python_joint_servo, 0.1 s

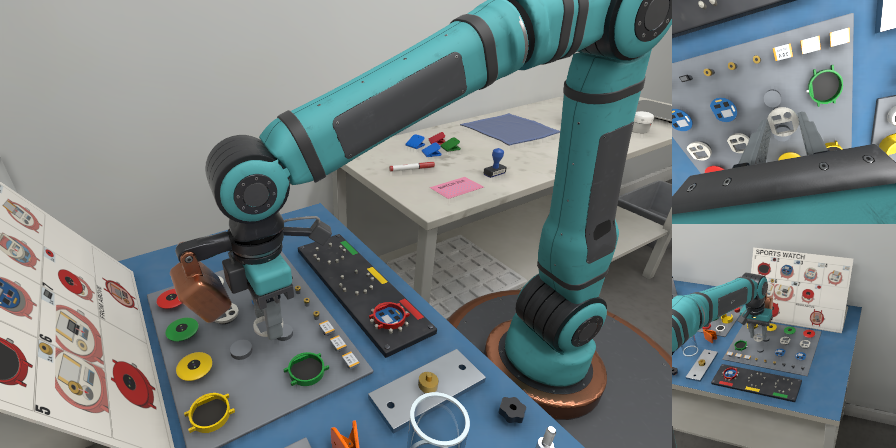R joints -6 4 106 0 70 -6, 679 61 861, 0 0 -100, -20 98 0, 39. Camera 707 527 1302, -23 -82 -53, -96 29 -3
arm.servo_j([-0.098, 0.069, 1.846, -0.001, 1.220, -0.104])
arm.gripper.move(0.039)

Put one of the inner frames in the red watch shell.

arm.servo_j([-0.117, -0.041, 1.965, 0.000, 1.215, -0.085])
arm.gripper.move(0.036)
